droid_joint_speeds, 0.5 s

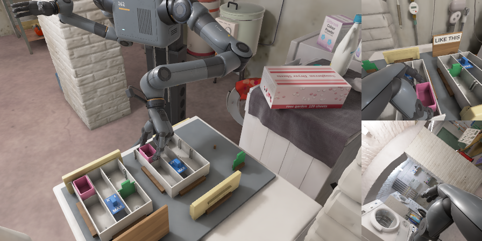R joints -34 4 66 128 -69 51 -151, 289 -493 333, 86 50 7, 50 -86 5, 96, tips 17 -13 122, 29 106 124, 6 107 125, -18 107 121. L joints 16 66 -18 110 -153 80 -63, 579 351 69, 47 -18 -87, -27 -96 5, 35, tips 16 -10 123, 26 -79 125, 6 -45 63, -14 -43 56. Torso joints 669. Base. Camera 1037 706 646, -69 -37 -62, -47 88 0

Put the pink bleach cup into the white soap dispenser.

[0.00, 0.00, 0.00, 0.00, 0.00, 0.00, 0.00, 0.00, 0.000, 0.000, 0.000, 0.000, 0.000, 0.000, 0.000, 0.000, 0.000, 0.000, 0.000, 0.000, 0.00, 0.00, 0.00, 0.00, 0.00, 0.00, 0.00, 0.58, -0.005, 0.041, 0.003, 0.002, -0.039, 0.005, 0.000, 0.000, 0.000, 0.000, 0.000, 0.000, 0.000, 0.000, 0.000, 0.000]
